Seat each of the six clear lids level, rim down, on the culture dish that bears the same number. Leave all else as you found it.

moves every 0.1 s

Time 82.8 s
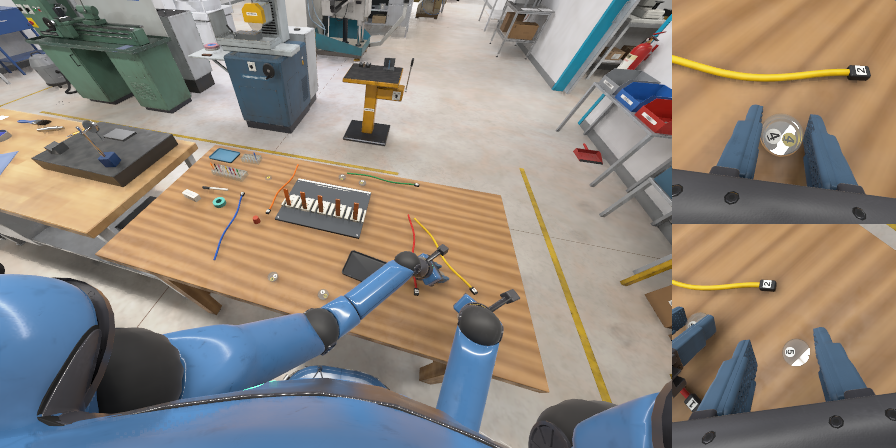C551 R602665305549578540564500423053e546650213 L596685342573565519525500403039e490638283 E508552

hold
L500502500
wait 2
L500501500500500500514
hold
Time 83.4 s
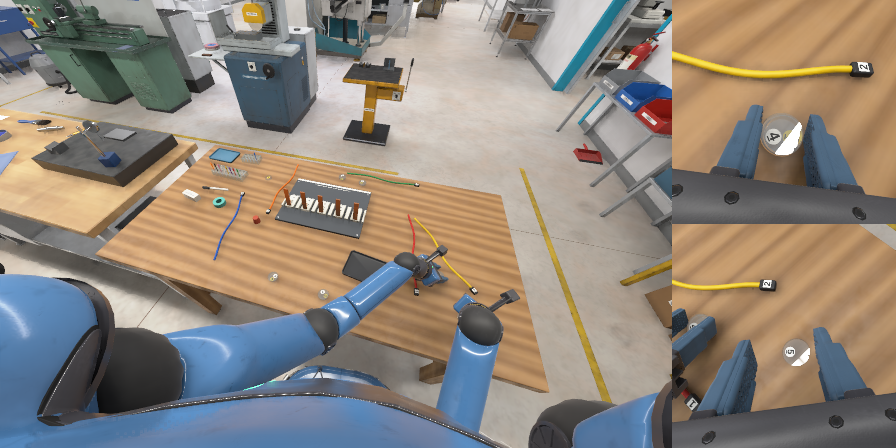C551 R602665305549578540564500423053e546650213 L596686342573565519525500403038e490638283 E508552

hold
hold
hold
hold
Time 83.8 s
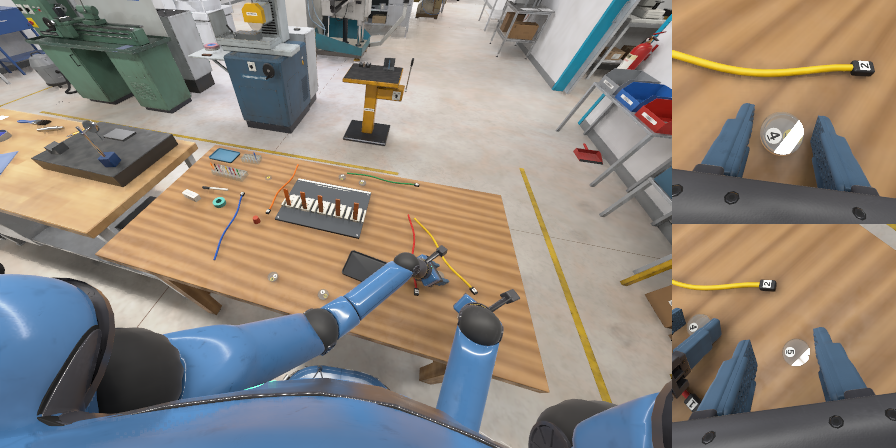C551 R602665305549578540564500423053e546650213 L596687342573566519525500403052e490638283 E508552

R500501500 L500497499
R500507499501501499500 L499490499
R500515498502501498500 L497481499
R499524497502501497500 L493470498
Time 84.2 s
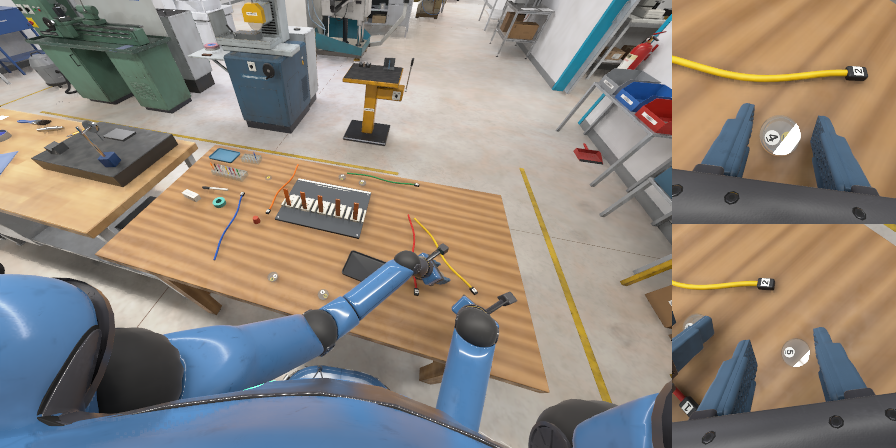C551 R602669305550576541563500423053e545649210 L596682342573566519525500403052e489638282 E508552

R500529496503502496500 L488462497
R500525496503502497500 L481460495
R499517497502501498500 L477460494
R499509499 L476463494
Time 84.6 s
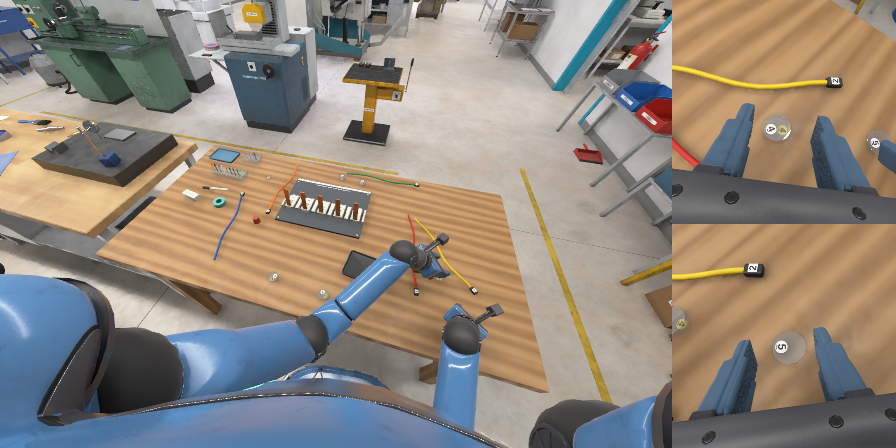C551 R602680304554572542561500421053e544646204 L588665340573565519525500403052e484642279 E508552

L477466494
L482473495
L488481497
L494490499
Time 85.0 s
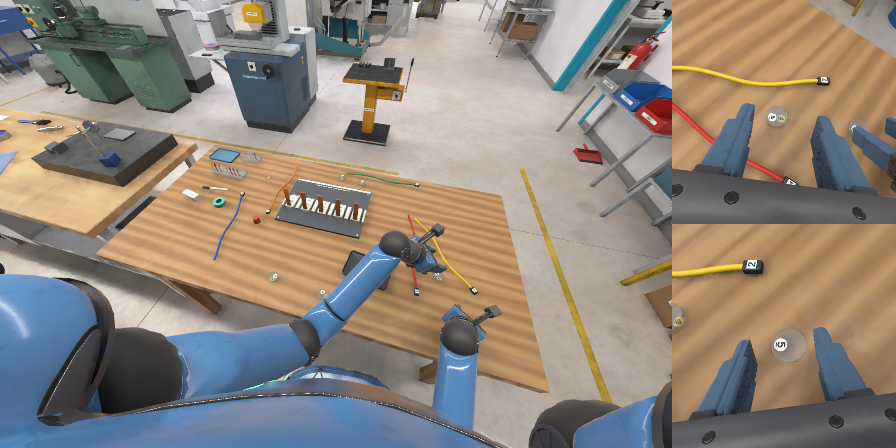C551 R602680304554572542561500421053e545646203 L580654338573565519525500403052e480644278 E508552

hold
hold
R505503503
R510507506
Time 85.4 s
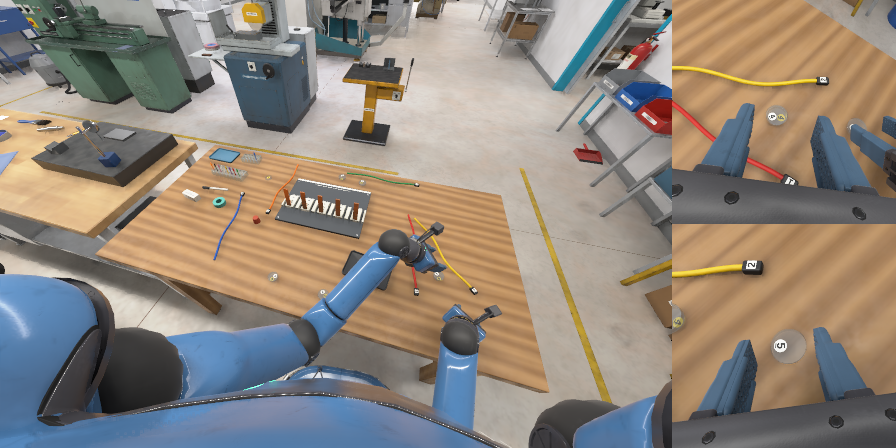C551 R603681304554572542561500421053e544647204 L579652338573566519525500403052e480644278 E508552

R510512506
R508514505
R504512502
R501508500
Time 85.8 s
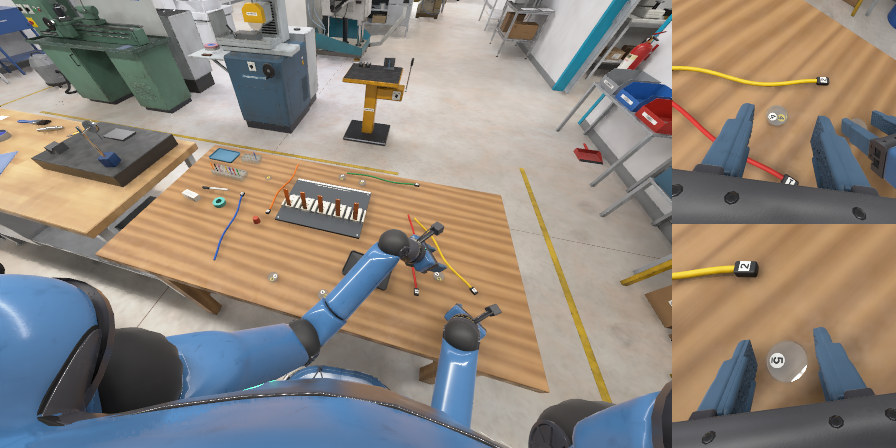C551 R606686306554572542561500421053e543648208 L579652338573566519525500403052e480644278 E508552

hold
hold
R500500500500500500483
hold
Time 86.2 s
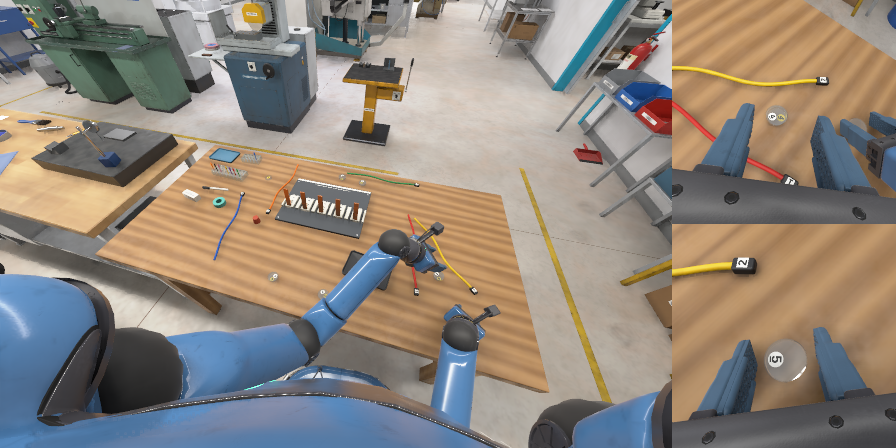C551 R607687306554572542561500421053e543648208 L579652338573566519525500403052e480644278 E508552

hold
hold
hold
hold
R500488500500500500497
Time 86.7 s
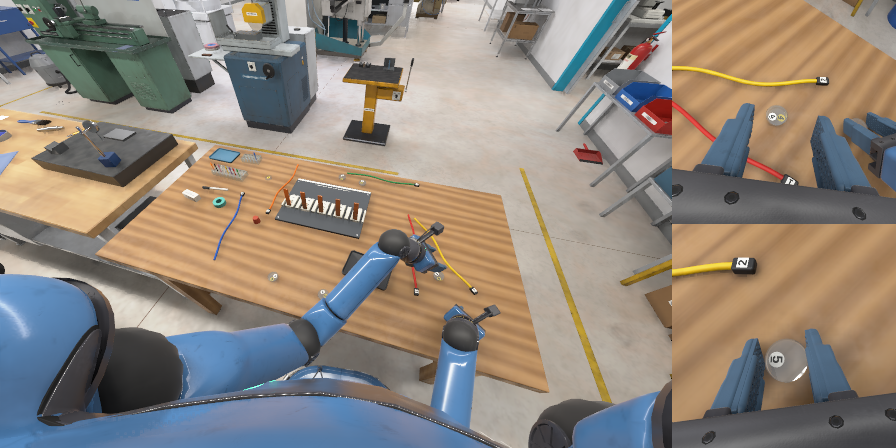C551 R607687306554572542561500421039e543648208 L579652338573566519525500403052e480644278 E508552

R500475500
R500463500
R500456500
R500461500
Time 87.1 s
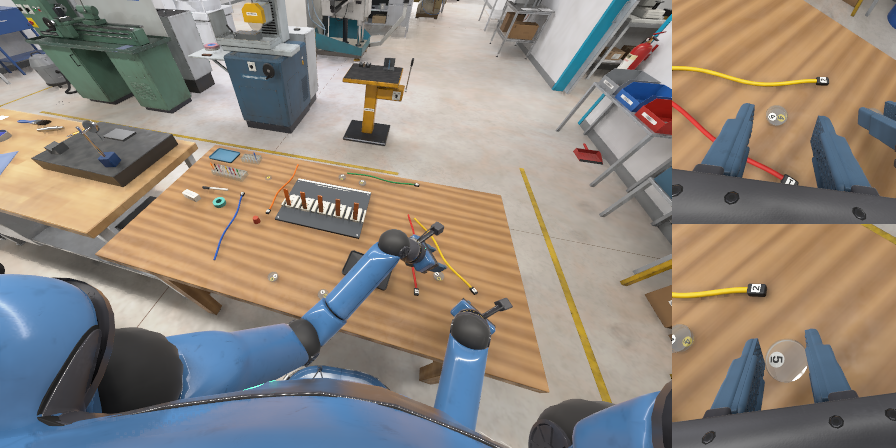C551 R607672306554572543561500421039e544648209 L579652338573565519525500403052e480644278 E508552

R500473500
R500486500
hold
R500500500
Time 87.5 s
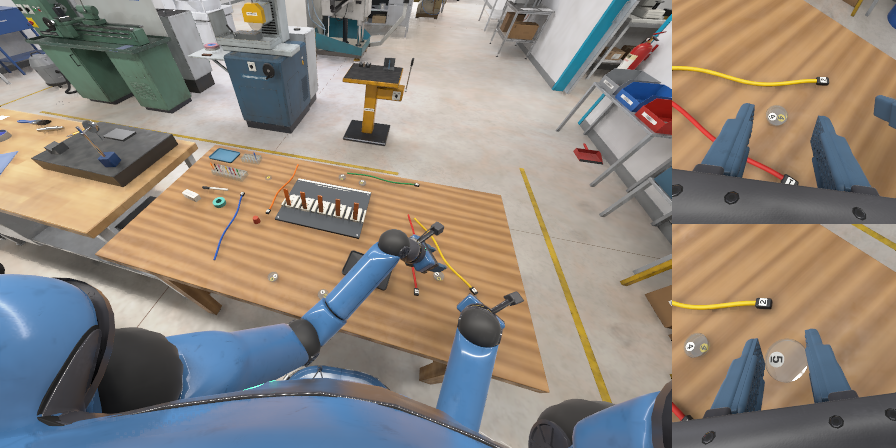C551 R606665306554572542561500421039e545649212 L579652338573566519525500403052e480644278 E508552

hold
B501501500
B503504503
B506510508
B509518514
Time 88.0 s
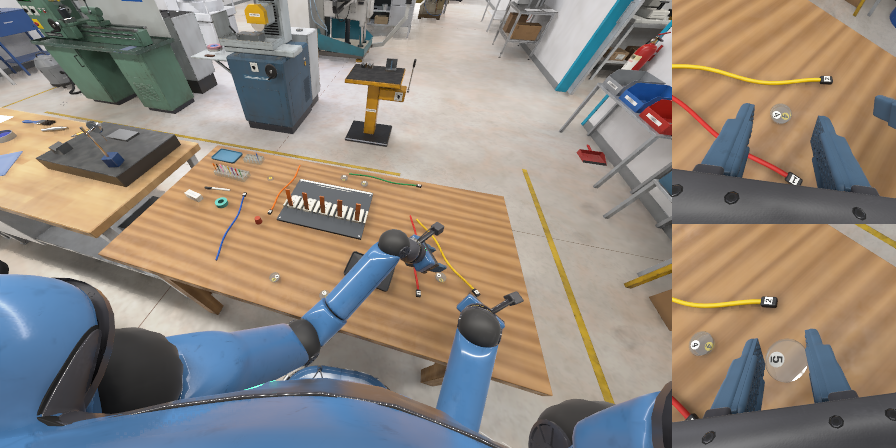C551 R606665306554572543561501421039e544649212 L579652338573566519525500403052e479644279 E508552

B513526520
B516533526
B519539531
B522544535
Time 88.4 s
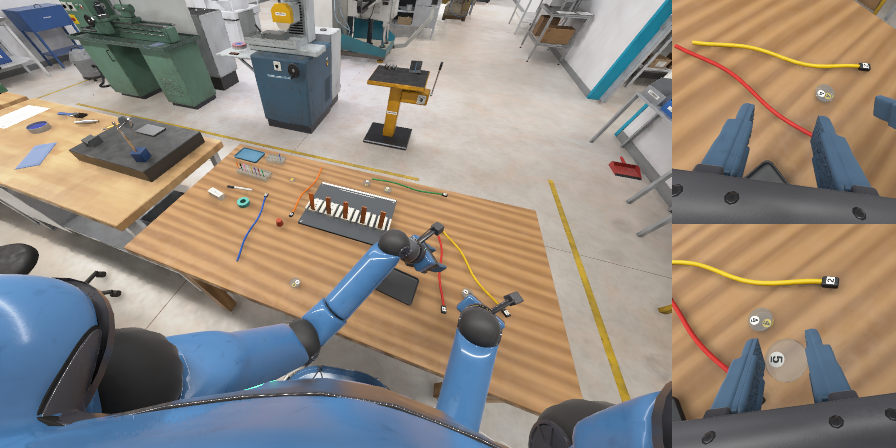C551 R606665306554572542561500421039e545649212 L579652338573566519525500403052e480644278 E508552

B525549539
B526553543
B527557545
B529560547
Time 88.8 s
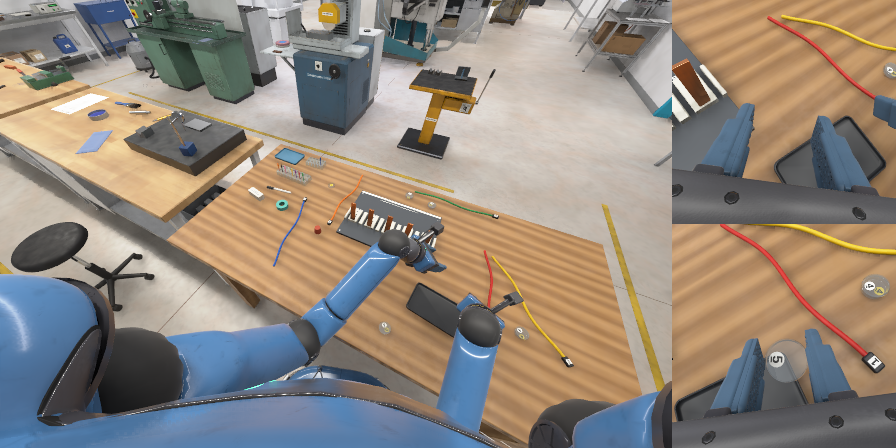C551 R606665306554573542561500421039e544649211 L579652337573566519525500403052e479644278 E508552

L498499499 B530562549
B530562549
B530561549
B529560548
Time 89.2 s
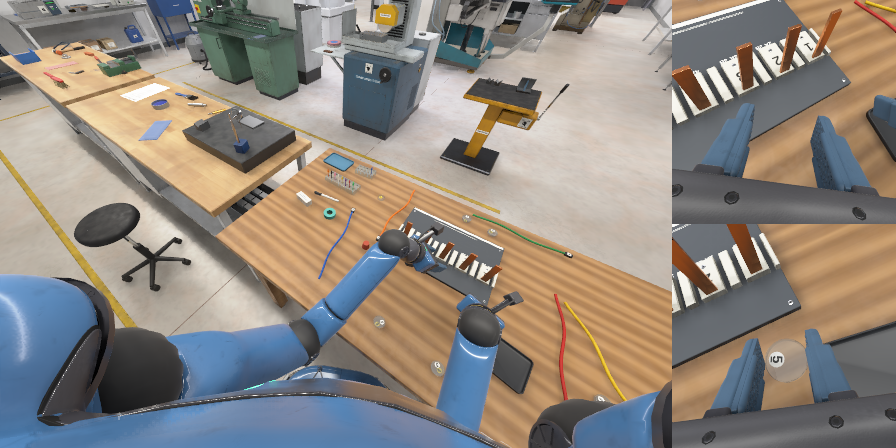C551 R607665306554572542561500421039e543649214 L579652337573566519525500403052e476644280 E508552

B528558546
R500499499 B527555544
B525551541
B522546537
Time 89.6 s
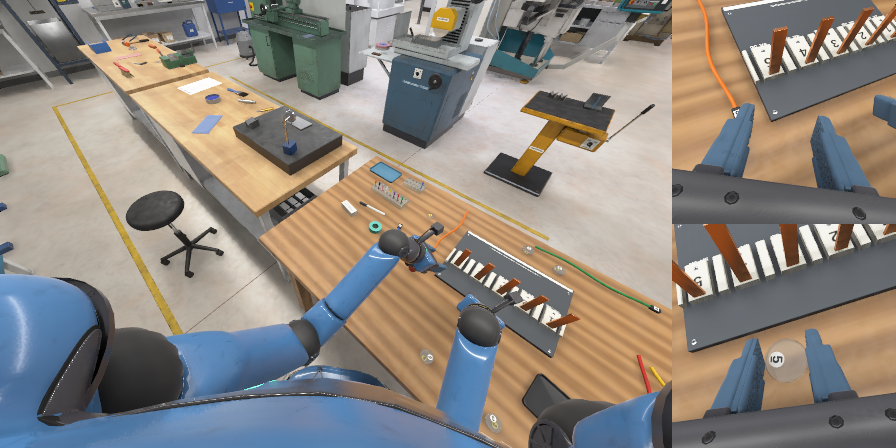C551 R607665306555572542561500421039e546649211 L579652337573565519525500403052e480644278 E508552

B520540532
B518534528
B515528523
B511520517
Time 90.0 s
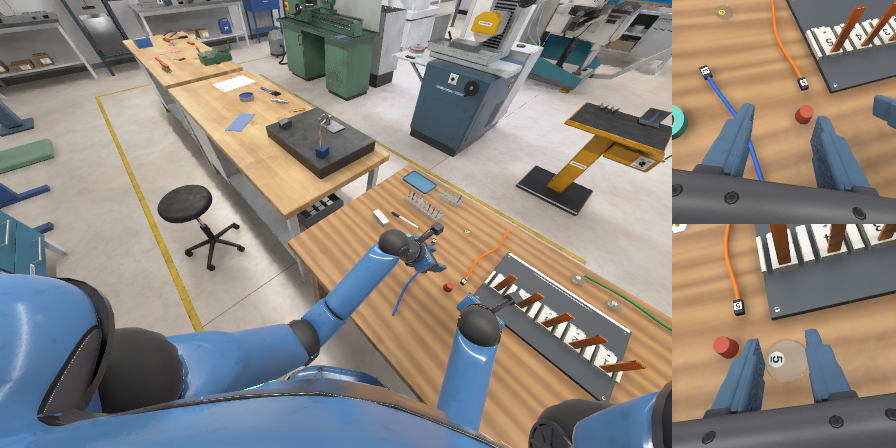C551 R607665306555572542561500421039e545649213 L579652337573565519525500403052e479644278 E508552

B507513511
B503506505
hold
hold
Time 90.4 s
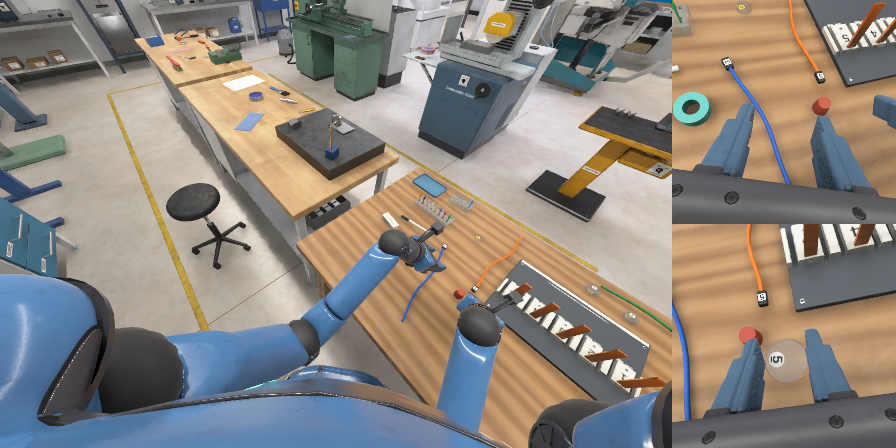C551 R607665306555572542561500421039e546649211 L579652337573565519525500403052e481644278 E508552

hold
hold
hold
hold
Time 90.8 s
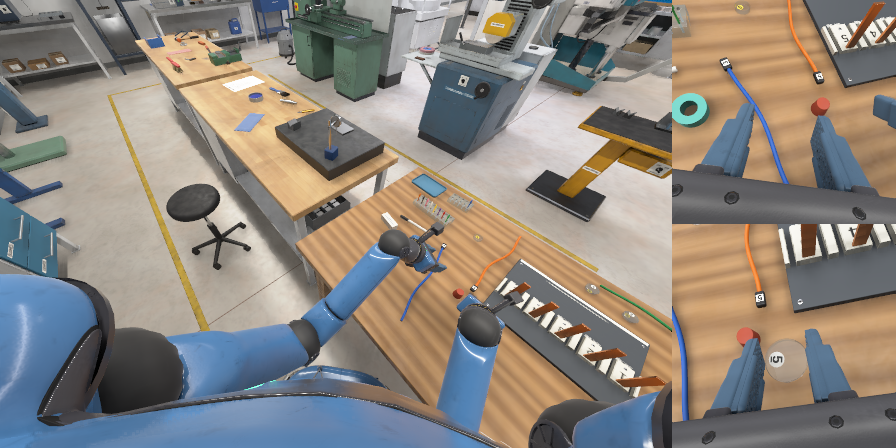C551 R607665306554572542561500421039e545649212 L579652337573566519525500403052e480644278 E508552

hold
hold
R505501509 L494503506500498500500
R510502521500499500500 L486506514500496501500
